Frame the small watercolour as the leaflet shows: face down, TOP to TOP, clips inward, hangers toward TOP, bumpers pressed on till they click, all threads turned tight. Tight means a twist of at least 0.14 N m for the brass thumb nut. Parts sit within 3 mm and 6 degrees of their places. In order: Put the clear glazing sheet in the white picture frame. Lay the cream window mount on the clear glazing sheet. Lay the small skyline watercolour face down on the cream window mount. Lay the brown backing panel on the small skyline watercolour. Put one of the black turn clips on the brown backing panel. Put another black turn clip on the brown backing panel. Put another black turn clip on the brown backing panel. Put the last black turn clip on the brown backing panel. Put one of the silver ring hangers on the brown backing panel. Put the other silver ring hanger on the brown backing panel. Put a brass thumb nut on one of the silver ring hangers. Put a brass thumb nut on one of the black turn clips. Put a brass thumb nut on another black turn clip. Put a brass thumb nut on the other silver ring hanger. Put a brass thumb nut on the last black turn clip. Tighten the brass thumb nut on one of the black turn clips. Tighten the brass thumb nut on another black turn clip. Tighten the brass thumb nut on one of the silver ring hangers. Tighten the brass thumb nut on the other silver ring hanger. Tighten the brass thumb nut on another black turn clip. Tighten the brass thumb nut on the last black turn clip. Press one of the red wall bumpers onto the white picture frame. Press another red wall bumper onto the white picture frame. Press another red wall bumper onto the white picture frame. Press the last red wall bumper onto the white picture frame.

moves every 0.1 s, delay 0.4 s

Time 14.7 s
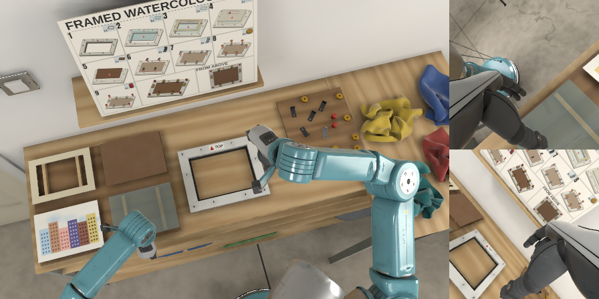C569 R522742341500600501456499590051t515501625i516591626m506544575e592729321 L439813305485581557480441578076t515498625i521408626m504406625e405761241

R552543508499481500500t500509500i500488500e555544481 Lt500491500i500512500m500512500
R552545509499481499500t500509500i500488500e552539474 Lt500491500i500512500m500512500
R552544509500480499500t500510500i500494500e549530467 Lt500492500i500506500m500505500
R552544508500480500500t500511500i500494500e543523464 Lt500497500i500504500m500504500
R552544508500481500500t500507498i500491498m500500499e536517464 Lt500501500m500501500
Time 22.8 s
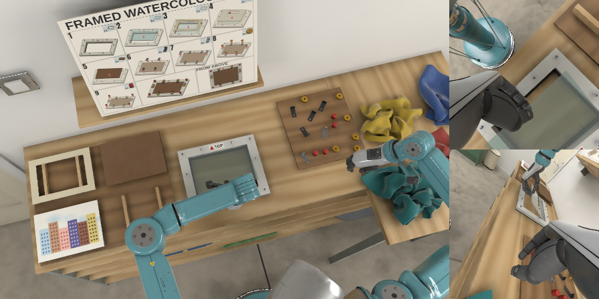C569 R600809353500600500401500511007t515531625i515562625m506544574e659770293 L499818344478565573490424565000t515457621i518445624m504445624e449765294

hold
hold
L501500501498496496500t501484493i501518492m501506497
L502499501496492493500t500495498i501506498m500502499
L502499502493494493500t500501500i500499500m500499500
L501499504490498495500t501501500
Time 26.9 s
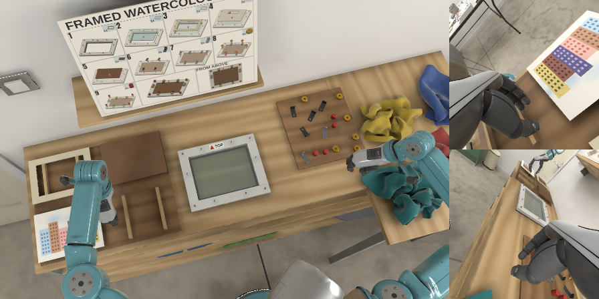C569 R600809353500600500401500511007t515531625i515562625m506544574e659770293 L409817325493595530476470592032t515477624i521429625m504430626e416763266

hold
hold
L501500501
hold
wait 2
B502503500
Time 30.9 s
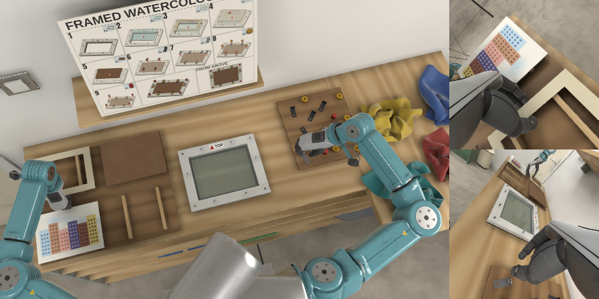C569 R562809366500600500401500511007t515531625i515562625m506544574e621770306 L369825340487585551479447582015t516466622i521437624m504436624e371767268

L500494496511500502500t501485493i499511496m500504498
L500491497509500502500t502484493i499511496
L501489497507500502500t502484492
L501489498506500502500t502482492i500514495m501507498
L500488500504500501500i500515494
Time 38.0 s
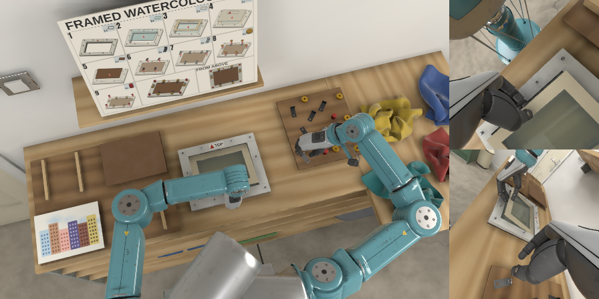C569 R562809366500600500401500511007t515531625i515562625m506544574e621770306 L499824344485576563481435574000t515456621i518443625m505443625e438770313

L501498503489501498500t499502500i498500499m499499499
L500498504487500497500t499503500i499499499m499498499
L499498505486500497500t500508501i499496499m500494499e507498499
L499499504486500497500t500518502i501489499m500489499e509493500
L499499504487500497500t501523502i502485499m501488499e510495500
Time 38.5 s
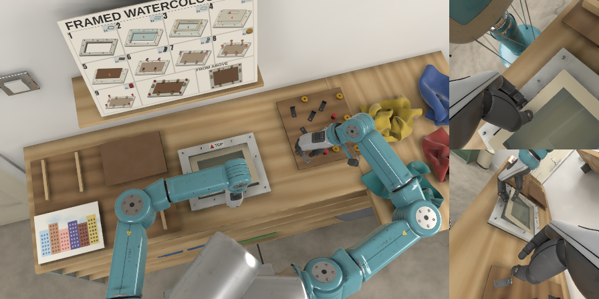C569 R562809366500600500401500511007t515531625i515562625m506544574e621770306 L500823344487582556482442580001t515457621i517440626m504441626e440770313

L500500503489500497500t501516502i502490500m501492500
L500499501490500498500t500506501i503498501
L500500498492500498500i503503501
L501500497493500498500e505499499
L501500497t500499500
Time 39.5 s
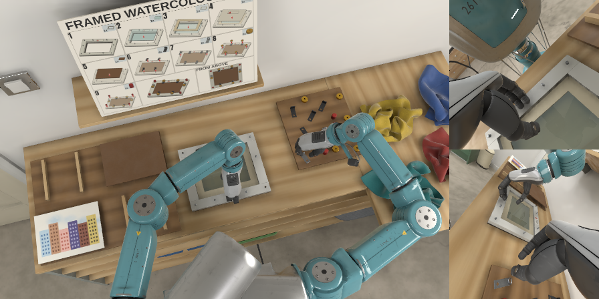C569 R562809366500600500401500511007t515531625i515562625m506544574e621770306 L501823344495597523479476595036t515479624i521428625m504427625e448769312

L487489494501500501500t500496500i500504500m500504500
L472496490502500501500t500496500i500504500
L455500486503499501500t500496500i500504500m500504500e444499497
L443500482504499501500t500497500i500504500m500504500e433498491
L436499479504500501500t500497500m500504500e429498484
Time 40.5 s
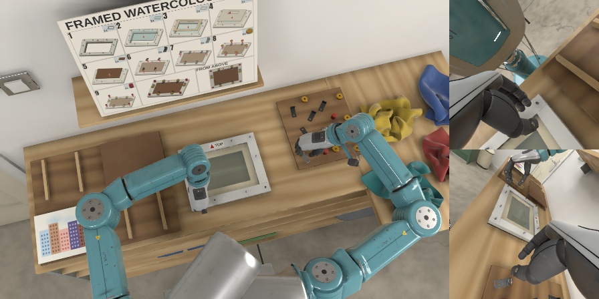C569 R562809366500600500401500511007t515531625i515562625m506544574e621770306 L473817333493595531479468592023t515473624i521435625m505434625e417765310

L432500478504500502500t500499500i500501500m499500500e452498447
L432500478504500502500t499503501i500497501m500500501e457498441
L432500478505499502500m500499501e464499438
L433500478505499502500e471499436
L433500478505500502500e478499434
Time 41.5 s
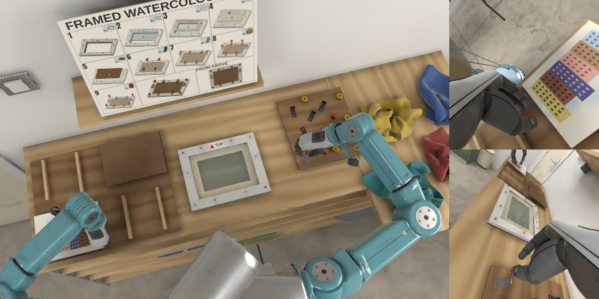C569 R562809366499600500401500511007t515531625i515562625m506544574e621770306 L401817311489586549479450584019t515470624i521436625m504436625e366764256

L458500486503499502500
L471500491502499501500
L485500496
L495500498501500501500
hold
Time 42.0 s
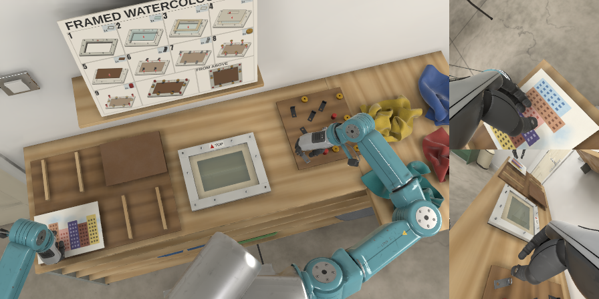C569 R562809366500600500401500511007t515531625i515562625m506544574e621770306 L369817300486582556480443580020t515471624i521436625m504436625e365763227

hold
B499499500
B494492500
B485480500
L502498500500500500500 B476470501
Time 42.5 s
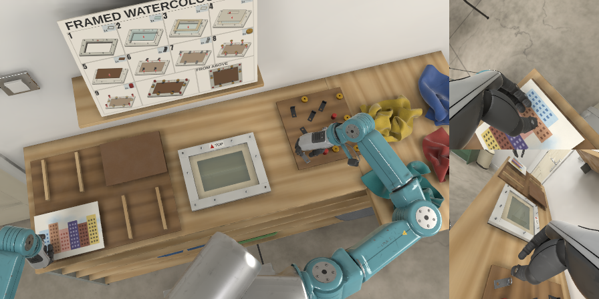C569 R562809366500600500401500511007t515531625i515562625m506544574e621770306 L364817299485581557481441578020t515471624i521436625m504436625e366763222

B473467501
B477472501
B487483500
hold
hold
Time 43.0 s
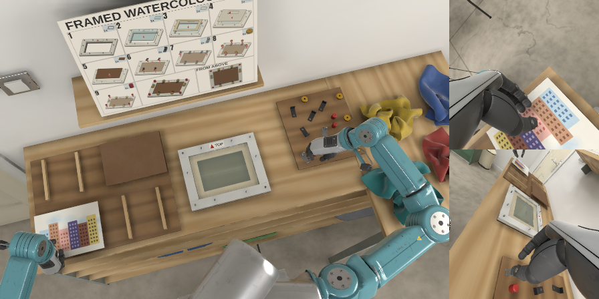C569 R573809361500600500401500511007t515531625i515562625m506544574e629770302 L375816294485581557480441578020t515471624i521436625m504436625e374763219

L499501500
hold
hold
hold
hold
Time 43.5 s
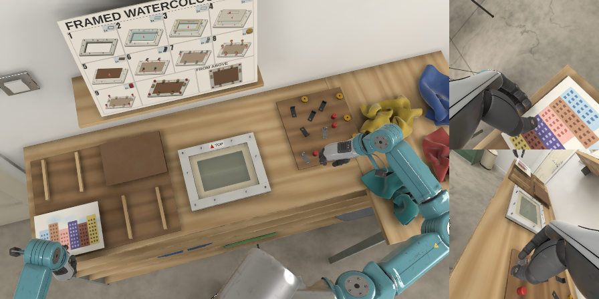C569 R579809358500600500401500511007t515531625i515562625m506544574e639770298 L381817291485581557480441578020t515471624i521436625m504436625e384763214

L500507499
L500514499
L499517499
L499516499
L500514499
L500512500
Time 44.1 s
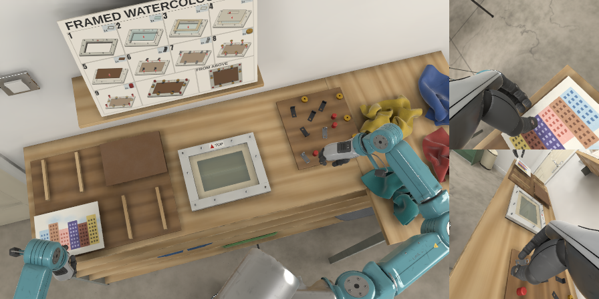C569 R579809358500600500401500511007t515531625i515562625m506544574e639770298 L382817290485581557480441578020t515471624i521436625m504436625e384763214

L499507504
L498503508
L498500510
L498499508501500500500
L499497504504500501500
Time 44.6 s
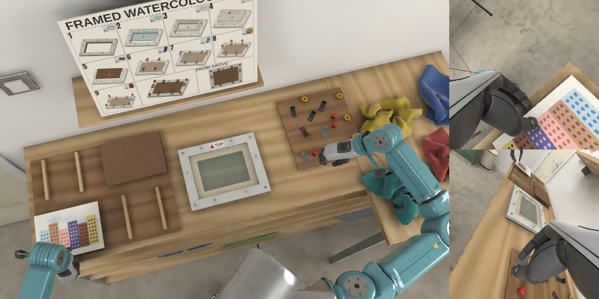C569 R579809358500600500401500511007t515531625i515562625m506544574e639770298 L381825290485581557480441578020t515471624i521436625m504436625e384763214

L500495500507500502500t500498500i500502500m500502500
L501494497510500502500t501496499i500503499m500502499
L501492496511500503500t501490498i500507498m500503499
L501491496511500503500t502482494i500512496m500506498
L501490496509500502500t502481493i499512496m500506498
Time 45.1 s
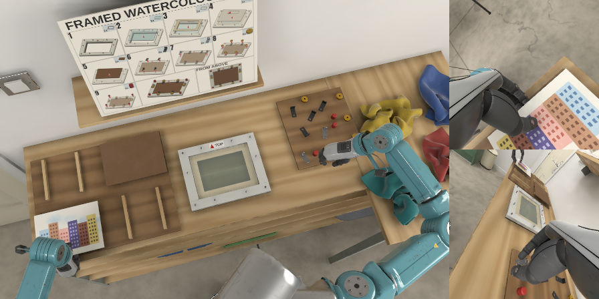C569 R579809358500600500401500511007t515531625i515562625m506544574e639770298 L381826294485580559480439577020t515471624i521436626m504436625e383764217

L500490497507500501500t502480491i499513495m500507497
L500489498506500501500t502481491i499516493m500506497
L500488500504500501500i499517493m500507497
L500486501502500501500t502482492
L499485503i500517493m501507498
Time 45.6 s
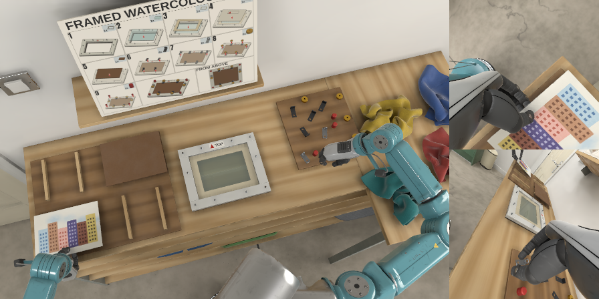C569 R579809358500600500401500511007t515531625i515562625m506544574e639770298 L381821293482567572483426565000t516458621i521443624m504442624e386762206

L499483505501501500500t503480491i502517493m501507498
L498478507502501500500t504479490i502518492
L497471510503500501500
L497462512504499501500t503477489m500508497
L500457515504498500500
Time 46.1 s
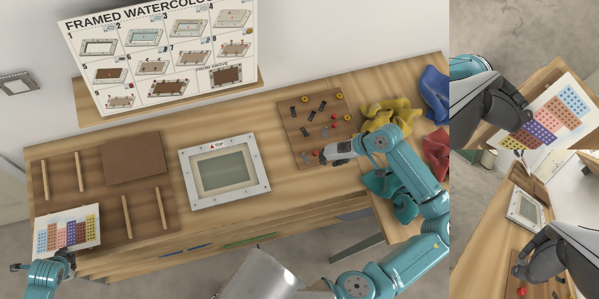C569 R579809358500600500401500511007t515531625i515562625m506544574e639770298 L381814293480562576485421560000t515457621i518445623m504444623e387761203

L510458518499492497500
L523464522494485492500
L534474524491478488500
L540483523489475484500e496493561
L542487521489474481500e501490553
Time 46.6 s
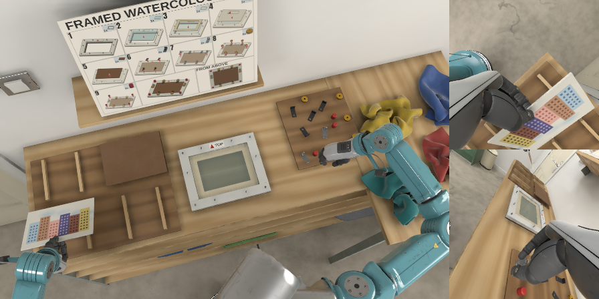C569 R579809358500600500401500511007t515531625i515562625m506544574e639770298 L380797298480558579485418556000t516458622i520446624m505445624e385761207

L541488521491473480500
L541490521494473479500
L541489520497474478500
L540489519500474478500
L540490519503473478500
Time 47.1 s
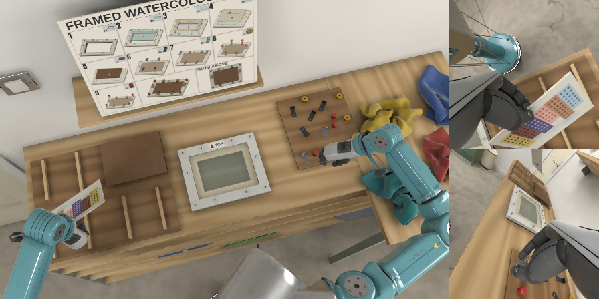C569 R579809358500600500401500511007t515531625i515562625m506544574e639770298 L397784309469575558446436554000t516458622i520446624m505445624e383758236

L540491519505473478500
L541492518506473479500
L541494518507473479500e499502496
L542497517507473479500e498501493
L541501516507472480500
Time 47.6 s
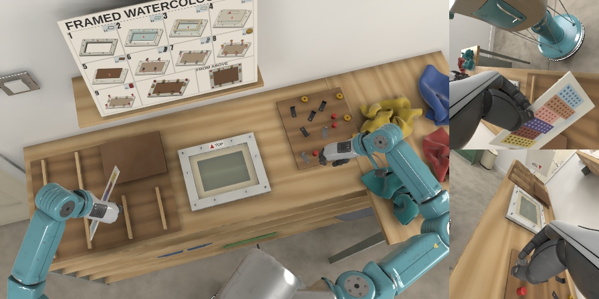C569 R579809358500600500401500511007t515531625i515562625m506544574e639770298 L419779319478589541408467520000t516458622i520446624m505445624e385757249

L542504515506472480500
L542507515506473479500
L541510513507474478500
L541512512508475479500
L541513511509476480500
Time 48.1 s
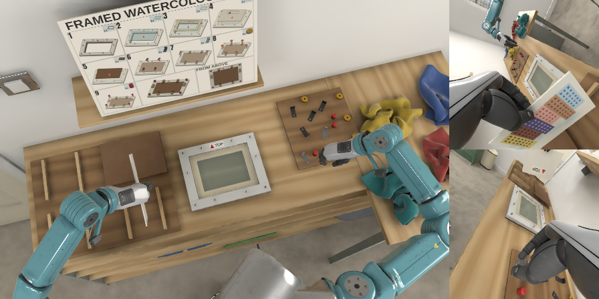C569 R579809358500600500401500511007t515531625i515562625m506544574e639770298 L441777328490590542405504470000t516458622i520446624m505445624e385758249

L540513513512476481500
L540512515514476481500
L541511513517475483500
L543511509519474484500
L545512507520474486500e569554553
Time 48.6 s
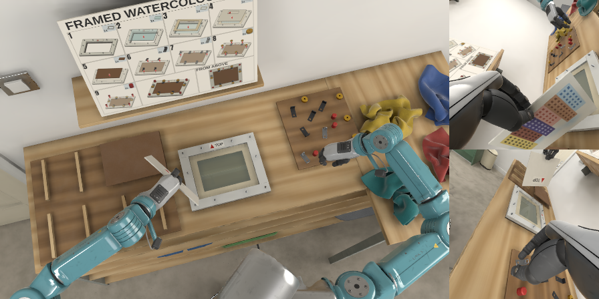C569 R579809358500600500401500511007t515531625i515562625m506544574e639770298 L463782336501587549437539433000t516458622i520446624m505445624e387763257

L545513508521474489500e579547545
L543515508521475492500e581541531
L539518507520477494500e576541513
L526520504514485497500e552537497
L511521501e523529488
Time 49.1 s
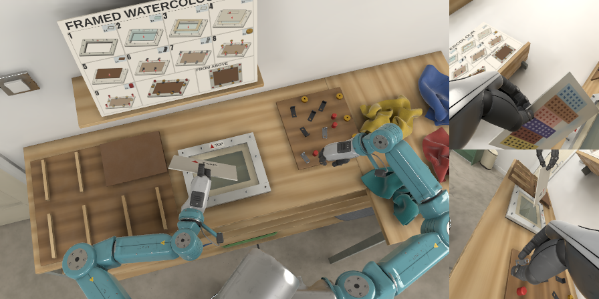C569 R579809358500600500401500511007t515531625i515562625m506544574e639770298 L485788343498569572486571431000t516458622i520446624m505445624e411788283

L501515500502499501500e505517489
hold
L500501500
hold
hold
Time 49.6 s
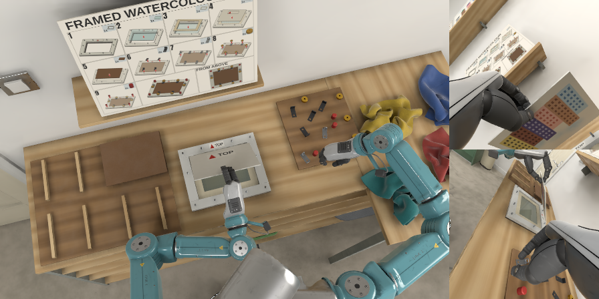C569 R579809358500600500401500511007t515531625i515562625m506544574e639770298 L500797347478549584513587453000t516458622i520446624m505445624e441807289

hold
L500509504500499500500e502508494
L500517508e504514489
L499518507500499501500e502512490
L499513505
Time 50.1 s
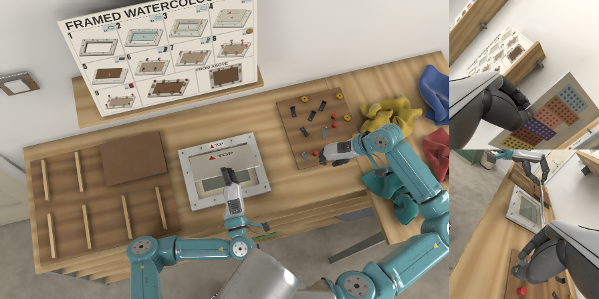C569 R579809358500600500401500511007t515531625i515562625m506544574e639770298 L500799347478548585512588453000t516458622i520446624m505445624e441809287

L498508506
L498506507499500500500
L500507502496500499500
L501511496493500498500m500508496
L502515493491500497500
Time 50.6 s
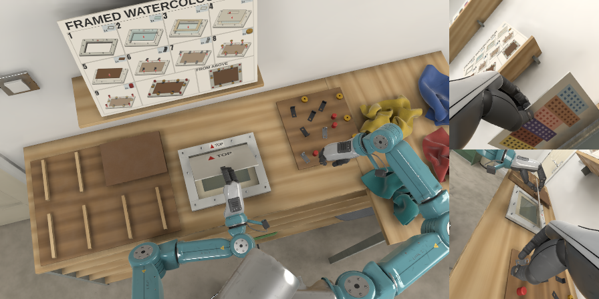C569 R579809358500600500401500511007t515531625i515562625m506544574e639770298 L500805350477548584512588453000t516457622i520446624m505445624e442813284

L502518492490500497500
L502518492489500497500
L502518493489500497500e502504497
L502517495489500497500i500515493
L501517496489500497500t503474487i500514494m500507497
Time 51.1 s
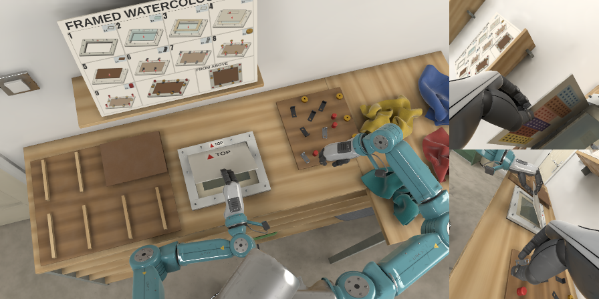C569 R579809358500600500401500511007t515531625i515562625m506544574e639770298 L500811348478557579514582445000t515458622i520446624m504445624e443815282

L501517496490500497500
L501516497491500497500i498511495m500506497
L501510498493500498500
hold
Lt504469485m501507498
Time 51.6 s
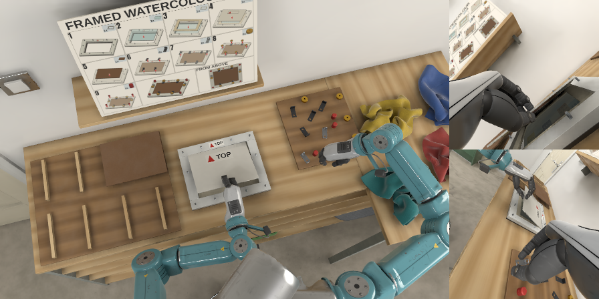C569 R579809358500600500401500511007t515531625i515562625m506544574e639770298 L501820345481572567518570430001t515463624i522448623m504445623e444818280

L500502500
L500501500499500500500
L499494503503500500500
L498487506507500501500t505467484
L497483508509500501500
L497482509509500501500e496492507
L497482509510500501500t504472485i498513494m500508496e496492508
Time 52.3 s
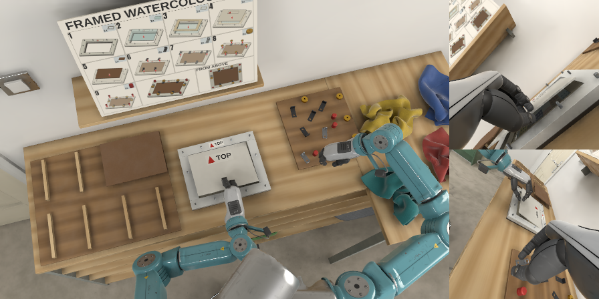C569 R579809358500600500401500511007t515531625i515562625m506544574e639770298 L501824344482576563519565427003t515464624i522447624m504444624e445819278

L497482509510500501500
L497482509510500502500t504474487i499515493
L497482508510500502500
L498483507510500501500
L498484505508500501500
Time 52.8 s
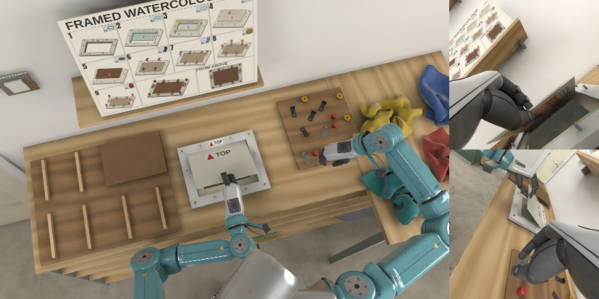C569 R579809358500600500401500511007t515531625i515562625m506544574e639770298 L500815347481564574517577438000t515459623i521446624m504444624e443816281

L500486500505500501500t504477488i499517492
L501487496e500495504
L502485493e502494505
L502484492
L502489494
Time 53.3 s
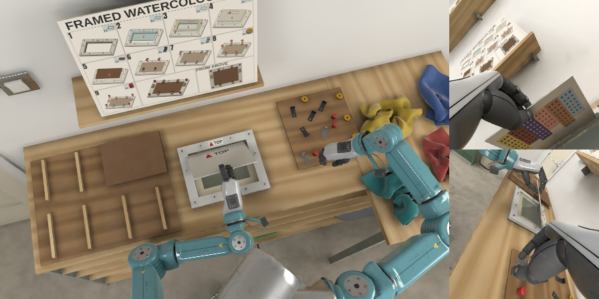C569 R579809358500600500401500511007t515531625i515562625m506544574e639770298 L499805352479550584515586452000t515456622i521445624m503444624e442814283

L501496498
hold
hold
L499503505501498497500
L497506509502497494500
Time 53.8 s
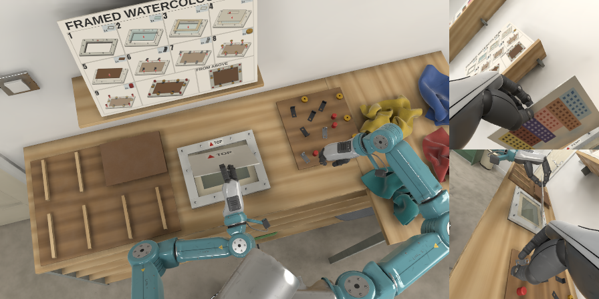C569 R579809358500600500401500511007t515531625i515562625m506544574e639770298 L500798349479549585515587453000t516456622i525446624m503443624e442812285

L498505507502498495500t503478489m501510495
hold
hold
L499506503
L499513506
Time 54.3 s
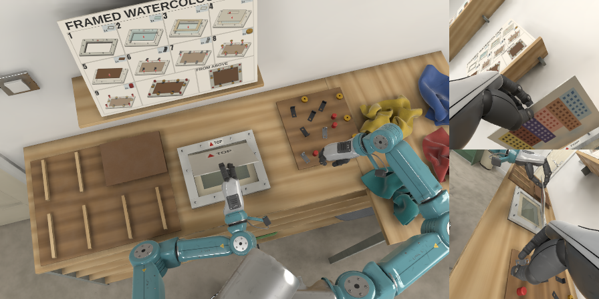C569 R579809358500600500401500511007t515531625i515562625m506544574e639770298 L499799351479549585519587455000t516456622i525446624m503443624e443813285

L498513507
L498509506499500499500t504478489i495518491
L499509502497500499500
L501512496494500498500e501502499
L502516492491500498500
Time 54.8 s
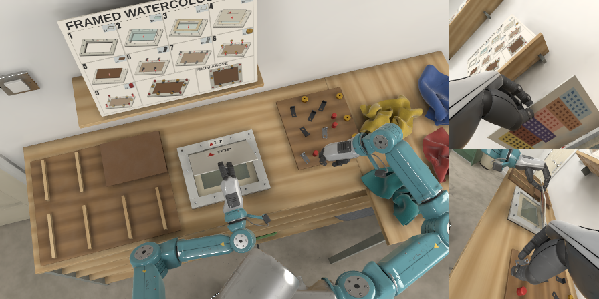C569 R579809358500600500401500511007t515531625i515562625m506544574e639770298 L499802352480548585521587456000t517456622i525446624m504443624e443814284

L503518491489500497500
L503519491489500497500
L502520491489500497500
L502520493489500497500t505476488i502517493
L502520494489500497500
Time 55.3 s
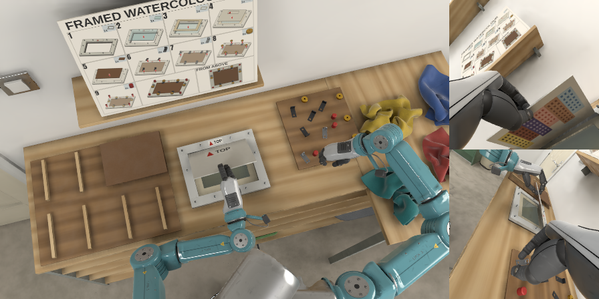C569 R579809358500600500401500511007t515531625i515562625m506544574e639770298 L499808352481555581523583449000t515457622i517445624m504444624e443815283

L501519495490500497500t506473486i503514494m501508496e502504496
L501517495491500497500e502503497
L500511497493500498500
Li498511494m500508497
hold
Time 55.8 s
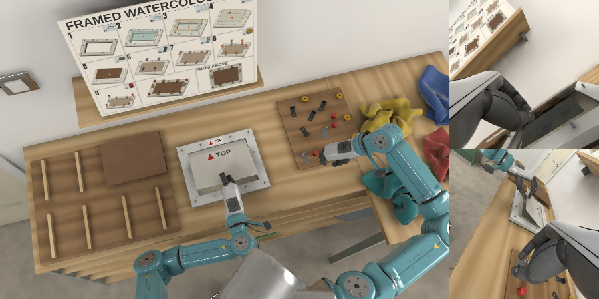C569 R579809358500600500401500511007t515531625i515562625m506544574e639770298 L501819347484570569527570434000t515461624i517448623m504444623e445819279

hold
L501501501499499499500
L501501502
L500501503
L500500503
